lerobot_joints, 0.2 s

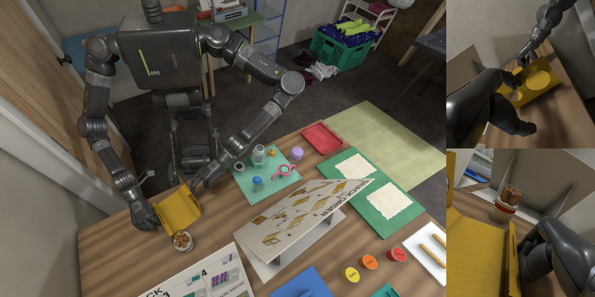R joints 34 26 -53 77 30 -19 27, 575 -66 15, 31 36 -88, 85 32 43, 0, tips 21 44 80, 17 47 124, 6 43 75, -10 40 67, -22 38 60. L joints 56 56 -85 105 75 -15 -12, 450 119 87, 20 -30 -93, -53 77 -37, 79, tips 15 0 124, 21 -94 126, 4 -94 125, -10 -38 59, -21 -38 54. Torso joints 359. Base. Camera 811 209 830, -58 0 -81, 6 100 -4
{"right_j1.pos": 33.5, "right_j2.pos": 26.0, "right_j3.pos": -52.8, "right_j4.pos": 76.7, "right_j5.pos": 29.6, "right_j6.pos": -19.1, "right_j7.pos": 27.0, "right_grip.pos": 0, "right_thumb_x.pos": 20.8, "right_thumb_y.pos": 44.2, "right_thumb_z.pos": 80.1, "right_index_x.pos": 17.4, "right_index_y.pos": 46.6, "right_index_z.pos": 124.1, "right_middle_x.pos": 5.7, "right_middle_y.pos": 43.1, "right_middle_z.pos": 74.5, "right_ring_x.pos": -10.3, "right_ring_y.pos": 40.1, "right_ring_z.pos": 66.5, "right_little_x.pos": -22.3, "right_little_y.pos": 38.5, "right_little_z.pos": 59.8, "left_j1.pos": 55.9, "left_j2.pos": 55.7, "left_j3.pos": -84.9, "left_j4.pos": 105.3, "left_j5.pos": 75.1, "left_j6.pos": -14.8, "left_j7.pos": -11.6, "left_grip.pos": 82, "left_thumb_x.pos": 15.1, "left_thumb_y.pos": -0.4, "left_thumb_z.pos": 124.4, "left_index_x.pos": 20.7, "left_index_y.pos": -94.3, "left_index_z.pos": 125.8, "left_middle_x.pos": 4.2, "left_middle_y.pos": -94.4, "left_middle_z.pos": 125.5, "left_ring_x.pos": -9.6, "left_ring_y.pos": -38.0, "left_ring_z.pos": 58.6, "left_little_x.pos": -20.7, "left_little_y.pos": -38.4, "left_little_z.pos": 54.0, "t1.pos": 359.2, "forward.pos": 0.0, "left.pos": 0.0, "turn_left.pos": 0.0}

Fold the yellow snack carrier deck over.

{"right_j1.pos": 33.4, "right_j2.pos": 25.8, "right_j3.pos": -52.6, "right_j4.pos": 76.8, "right_j5.pos": 29.3, "right_j6.pos": -19.3, "right_j7.pos": 27.1, "right_grip.pos": 0, "right_thumb_x.pos": 21.2, "right_thumb_y.pos": 43.8, "right_thumb_z.pos": 80.4, "right_index_x.pos": 16.9, "right_index_y.pos": 47.7, "right_index_z.pos": 124.8, "right_middle_x.pos": 5.7, "right_middle_y.pos": 43.6, "right_middle_z.pos": 75.2, "right_ring_x.pos": -10.3, "right_ring_y.pos": 40.3, "right_ring_z.pos": 66.6, "right_little_x.pos": -22.3, "right_little_y.pos": 38.5, "right_little_z.pos": 59.7, "left_j1.pos": 55.3, "left_j2.pos": 51.4, "left_j3.pos": -83.2, "left_j4.pos": 102.5, "left_j5.pos": 71.2, "left_j6.pos": -15.4, "left_j7.pos": -8.4, "left_grip.pos": 82, "left_thumb_x.pos": 15.1, "left_thumb_y.pos": -0.5, "left_thumb_z.pos": 124.4, "left_index_x.pos": 20.6, "left_index_y.pos": -94.5, "left_index_z.pos": 125.7, "left_middle_x.pos": 4.3, "left_middle_y.pos": -94.2, "left_middle_z.pos": 125.2, "left_ring_x.pos": -9.8, "left_ring_y.pos": -37.6, "left_ring_z.pos": 58.0, "left_little_x.pos": -19.3, "left_little_y.pos": -38.2, "left_little_z.pos": 53.7, "t1.pos": 359.3, "forward.pos": 0.0, "left.pos": 0.0, "turn_left.pos": 0.0}
